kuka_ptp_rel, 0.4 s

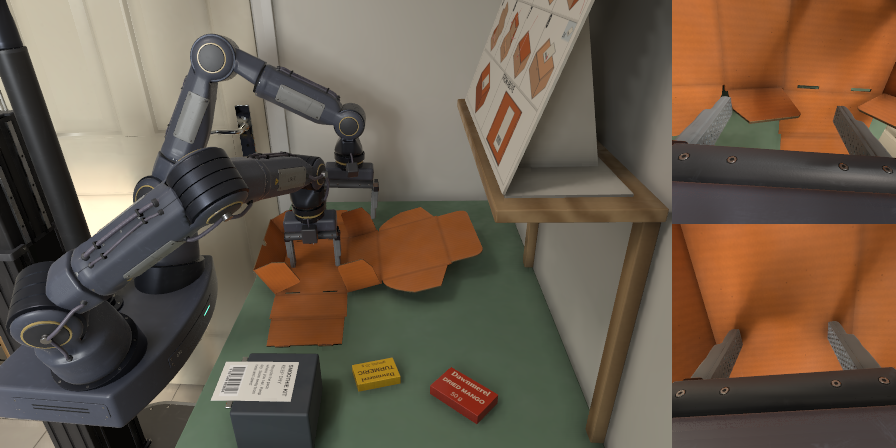R joints -23 64 39 79 -49 67 -21, 409 168 16, -1 10 -100, 99 11 0, 90. L joints -11 27 -22 90 -11 66 -87, 471 295 74, -8 0 -100, -99 -11 8, 107. Torso joints 403. Base. Camera 647 -762 603, -17 87 -46, 99 16 -7

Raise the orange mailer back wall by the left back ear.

R: PTP_REL {A1 0.01, A2 0.02, A3 0.01, A4 -0.06, A5 0.01, A6 0.03, A7 -0.04}
R: GRIP(90.1)
L: PTP_REL {A1 -1.80, A2 -5.49, A3 -0.27, A4 4.64, A5 -1.70, A6 2.48, A7 1.17}
L: GRIP(105.6)
